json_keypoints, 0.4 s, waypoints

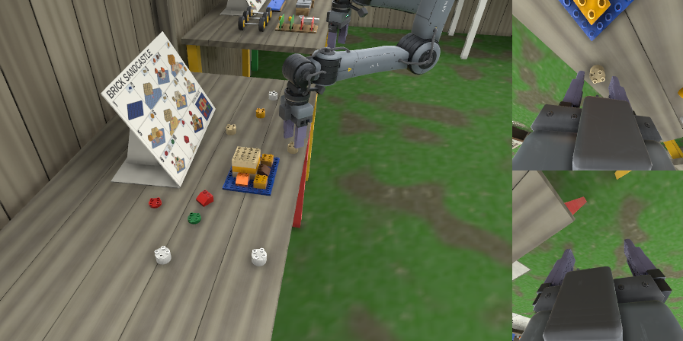R 390 38 140, 0 0 -100, 0 -100 0, 94. L 292 563 44, 0 0 -100, 86 -51 0, 48. Base. Camera -108 1413 660, 42 -67 -62, -85 -53 0
{"right": {"points": [390.5, 37.8, 259.7, 390.5, 94.8, 139.7, 390.5, -19.2, 139.7]}, "left": {"points": [291.8, 562.2, 163.9, 321.5, 545.4, 44.0, 263.2, 579.6, 43.9]}, "base": [0.0, 0.0, 0.000]}

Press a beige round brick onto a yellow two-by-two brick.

{"right": {"points": [390.3, 37.6, 259.5, 390.3, 94.6, 139.5, 390.3, -19.4, 139.5]}, "left": {"points": [291.8, 562.2, 154.3, 321.2, 545.2, 34.3, 263.1, 579.6, 34.2]}, "base": [0.0, 0.1, 0.000]}
